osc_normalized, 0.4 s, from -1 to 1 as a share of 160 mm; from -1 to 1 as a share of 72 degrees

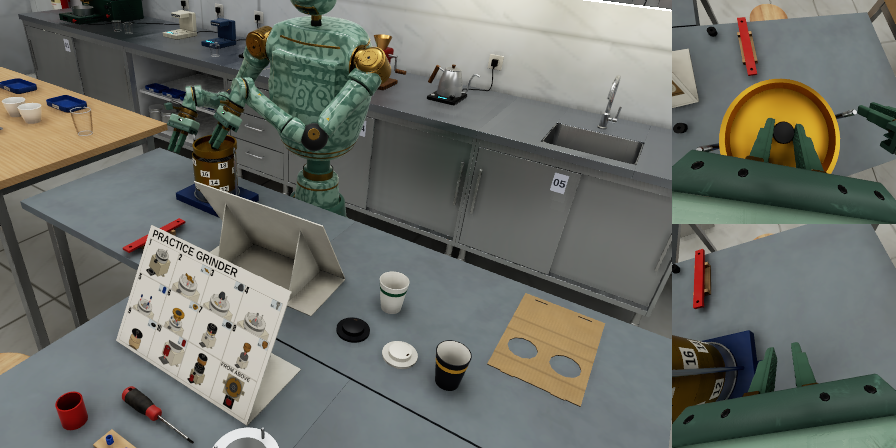R 430 -358 146, 59 0 -81, 0 -100 0, 22. L 429 -148 224, 50 -23 -84, -42 -91 0, 27. Base. Camera 1621 1079 939, -73 -44 -52, -54 84 5

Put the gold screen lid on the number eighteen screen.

[0.000, 0.000, 0.000, 0.000, 0.000, 0.000, 0.60, 0.018, -0.014, -0.059, 0.000, 0.000, 0.000, 0.70, 0.000, 0.000, 0.000]
